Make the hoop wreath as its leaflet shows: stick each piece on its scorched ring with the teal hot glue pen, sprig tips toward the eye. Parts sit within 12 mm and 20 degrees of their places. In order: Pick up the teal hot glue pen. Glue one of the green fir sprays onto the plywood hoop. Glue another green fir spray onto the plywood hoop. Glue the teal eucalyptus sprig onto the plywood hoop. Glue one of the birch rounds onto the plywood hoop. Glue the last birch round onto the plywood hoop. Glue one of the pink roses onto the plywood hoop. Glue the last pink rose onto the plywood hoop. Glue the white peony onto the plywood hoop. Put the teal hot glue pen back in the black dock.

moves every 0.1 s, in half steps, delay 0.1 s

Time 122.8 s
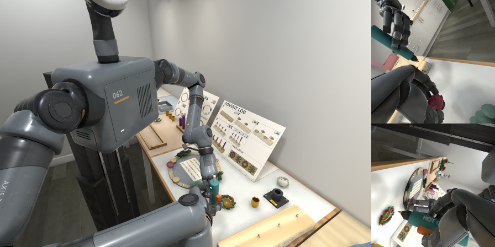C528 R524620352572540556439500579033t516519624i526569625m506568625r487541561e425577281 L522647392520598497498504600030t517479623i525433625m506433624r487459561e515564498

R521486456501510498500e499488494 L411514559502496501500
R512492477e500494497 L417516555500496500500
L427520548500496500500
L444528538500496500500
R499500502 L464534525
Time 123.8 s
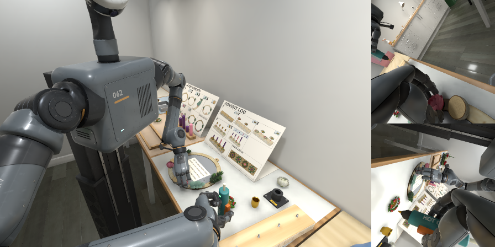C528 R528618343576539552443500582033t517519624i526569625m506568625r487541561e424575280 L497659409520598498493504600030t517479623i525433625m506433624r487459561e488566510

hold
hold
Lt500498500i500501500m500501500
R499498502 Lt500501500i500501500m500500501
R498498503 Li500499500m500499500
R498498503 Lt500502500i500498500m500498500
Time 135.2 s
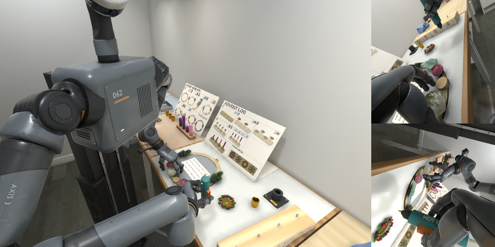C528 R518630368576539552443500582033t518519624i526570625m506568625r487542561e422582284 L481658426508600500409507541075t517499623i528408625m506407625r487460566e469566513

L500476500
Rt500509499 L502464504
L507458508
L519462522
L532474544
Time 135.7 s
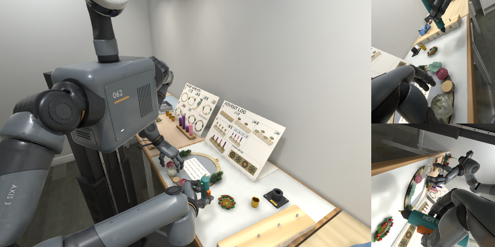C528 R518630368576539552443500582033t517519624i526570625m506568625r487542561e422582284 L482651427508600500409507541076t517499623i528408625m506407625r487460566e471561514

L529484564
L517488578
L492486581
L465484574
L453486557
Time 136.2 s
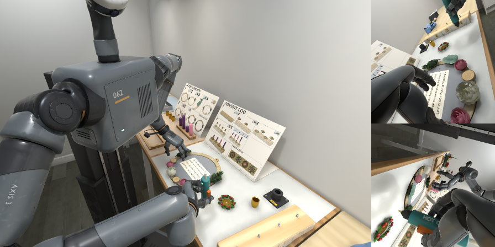C528 R518631368576539552443500582033t517519624i526570625m506568625r487542561e422582284 L487646444508600500409507541076t517499623i528408625m506407625r487460566e484540516

L454492538
Rt499509498 L468496519
L485498506
hold
hold
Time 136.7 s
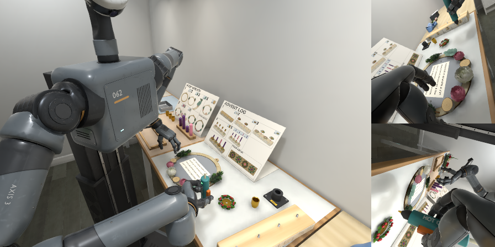C528 R518630368576539552443500582033t516519624i526570625m506568625r487542561e422582284 L477643454508600500409508540076t517499623i528408625m506407625r487460566e485535516

L500500500
B500500505
B500500519
B500500538
B500500551
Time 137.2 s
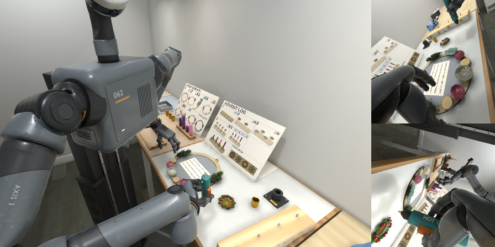C528 R519631370574539555441500580033t516519624i526570625m506568625r487542561e424582284 L476643455508600501408507538076t517499623i528408625m506407625r487460566e483535517

R502498504 B500500553
L499500502 B500500543
B500500525
R498500496
hold
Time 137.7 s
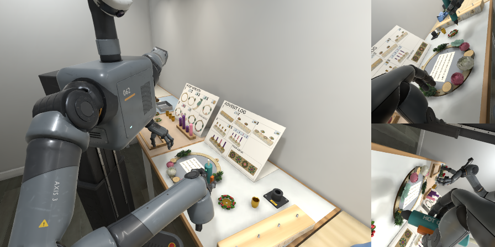C528 R523630385565539565429500571033t516519624i526570625m506568625r487542561e444582285 L467643461508600502403507523076t517499623i528408625m506407625r487460566e464535524

L501500498
hold
hold
hold
hold
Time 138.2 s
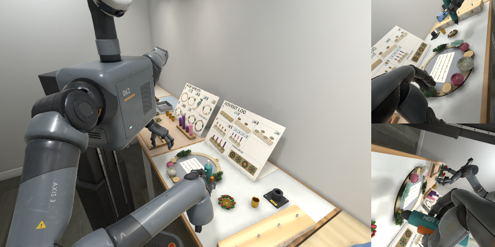C528 R522630384565539565430500571033t516519624i526570625m506568625r487542561e443582284 L468643461508600502403507524076t517499623i528408625m506407625r487460566e464535524

hold
R514492501500502500500
R535484503499504502500
R561486505499506502500
R584494508499508502500
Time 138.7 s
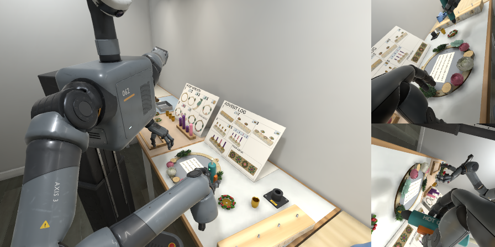C528 R527628384566540563431500572033t516519624i526570625m506568625r487542561e445582285 L468643461508600502403507524076t517499623i528408625m506407625r487460566e464535524

R601496508499510502500t501509499e570510527
R611496508498512503500e578506533
R615496506498514503500e577506540
R614494508499514502500e575504543
R613492509499514502500e575498546
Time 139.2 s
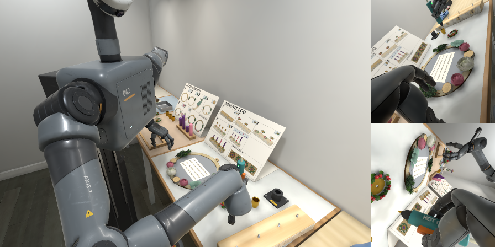C528 R556628386571542556439499579033t517519624i526570625m506568625r487542561e464585293 L468643461508600502403507524076t517499623i528408625m506407625r487460566e464535524

R616490509499514502500e576494552
R617488507500514500500e574488558
R614490508498514499500e572484564
R601494508498512499500e565482566
R584500505500510500500e555484563
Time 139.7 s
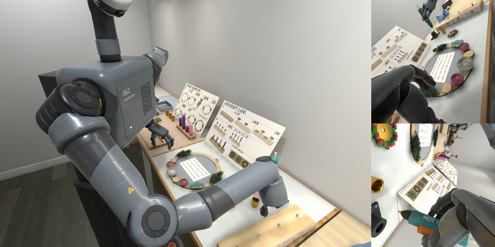C528 R587625388577543547448499585033t517519624i526570625m506568625r487542561e484583309 L468643461508600502403507524076t517499623i528408625m506407625r487460566e464534524

R558512503500508500500
R532524501498506499500
R514518498
R504506498
hold
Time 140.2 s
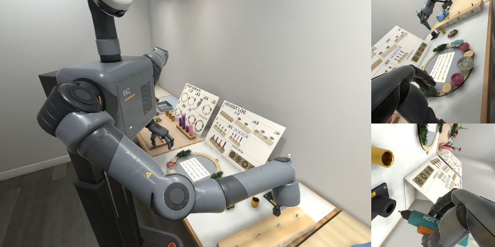C528 R598629389579543544452499588033t517519624i526570625m506568625r487542561e493581321 L468643461508600502403507524076t517499623i528408625m506407625r487460566e464535524

hold
R498518499499500502500
R498538499496500502500
R500548497
R500548500t501508499r500499501
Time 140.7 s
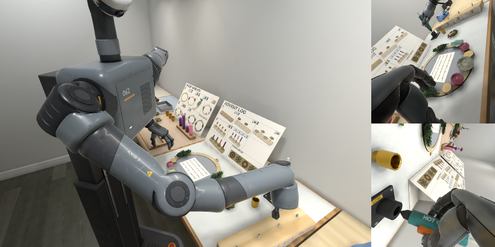C528 R598634389579544543452500588033t517519624i526570625m506568625r487542561e493581324 L468643461508600502403507524076t517499623i528408625m506407625r487460566e464535524

R500540500
R500528500
R498516499t500508499r500500501
hold
hold
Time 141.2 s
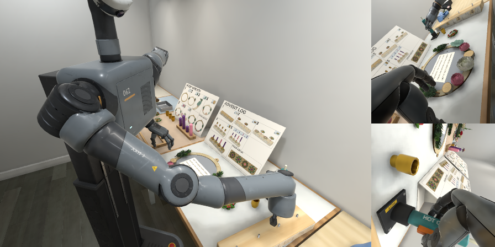C528 R598642389579544543452500588033t517519624i526570625m506568625r487541562e495581331 L468643461508600502403507524076t517499623i528408625m506407625r487460566e464535524

hold
hold
hold
R497500498
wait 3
Rt500504500i500498500m500498500
Rt499500500i500499500m500499500
Rt500499500i500501500m500501500
Rt500499500i500502500m500502500
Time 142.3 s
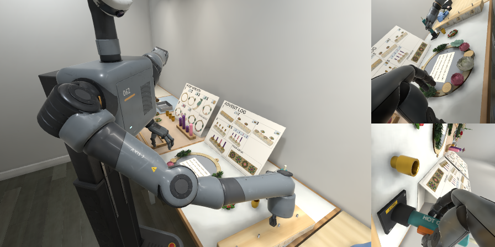C528 R598643389579544543452500588035t516518624i526570625m506569626r487541562e495582331 L468643461508600502403507524076t517499623i528408625m506407625r487460566e464535524

Rt500498500i500503500m500503500
Rt500497500i500503500
Rt500493500i501509500m500510499r500500501
Rt501489499i501513499m500514498r500499503
Ri501512499m500513499
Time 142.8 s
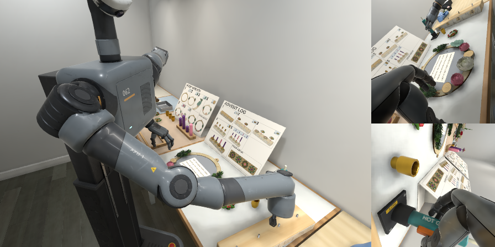C528 R598643389579544543452500588044t516514624i526575625m506574626r487541563e495582331 L468643461508600502403507524076t517499623i528408625m506407625r487460566e464535524

Rt500496500r500500503
Ri500502500
Rt500501500
R495500496
R483500490
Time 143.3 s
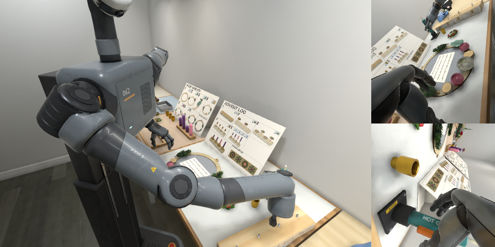C528 R598643389579544543452500588064t517506624i527587625m506587625r487540567e495582331 L468643461508600502403507524076t517499623i528408625m506407625r487460566e464535524

R466500479e466520445
R449498472
R435492464
R425478459
R429458462
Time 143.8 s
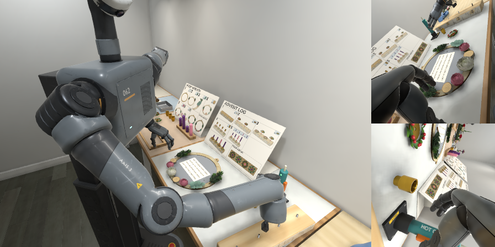C528 R588642383579545542453501588063t517507624i527587625m506587625r487541567e484587316 L468643461508600502403507524076t517499623i528408625m506407625r487460566e464534524

R443436473e450480420
R460432483e469472437
R480440490e483474460
R491460496e493484480
hold
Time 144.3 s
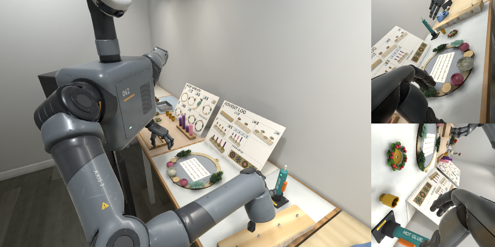C528 R574627375579545542453501588064t517507624i527587625m506587625r487541567e472583297 L468643461508600502403507524076t517499623i528408625m506407625r487460566e464535524

R502496501
R502498501
hold
hold
hold
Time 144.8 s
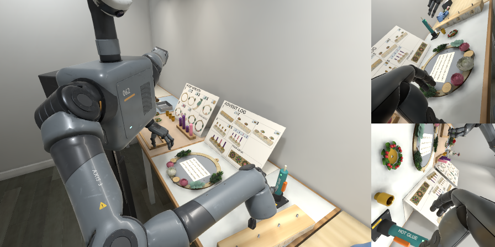C528 R574625376579544543452500588064t517507624i527587625m506587625r487541567e472582296 L468643461508600502403507524076t517499623i528408625m506407625r487460566e464535524

hold
hold
hold
hold
hold
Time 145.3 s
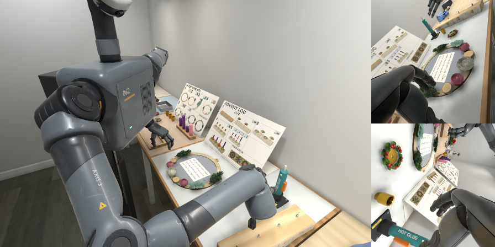C528 R574625376579544543452500588064t517507624i527587625m506587625r487541567e472582296 L468643461508600502403507524076t517499623i528408625m506407625r487460566e464535524

hold
hold
hold
hold
hold
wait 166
done
